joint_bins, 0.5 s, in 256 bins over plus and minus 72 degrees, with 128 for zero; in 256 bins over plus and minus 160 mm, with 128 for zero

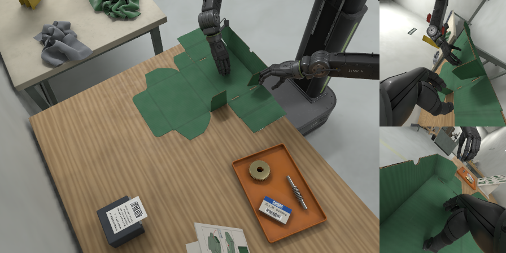R joints 49 29 -70 81 82 -54 -47, 496 -42 801, 0 0 -100, 10 99 0, 81, tips 18 -6 103, 17 89 104, 5 85 107, -11 90 102, -24 88 86. L joints 25 70 -54 123 46 -23 -10, 453 196 894, 44 -5 -90, -42 87 -26, 34, tips 12 -16 105, 18 -63 105, 3 -63 105, -10 -64 102, -23 -66 92. Torso joints 754. Base. Camera 1035 694 1872, -21 -45 -87, -85 52 -6

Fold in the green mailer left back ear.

125 123 126 130 128 127 131 255 124 125 128 128 128 128 126 134 127 128 128 128 128 128 128 161 97 117 89 185 100 63 112 128 128 128 128 128 128 128 128 128 128 128 128 128 128 128 128 128 128 128
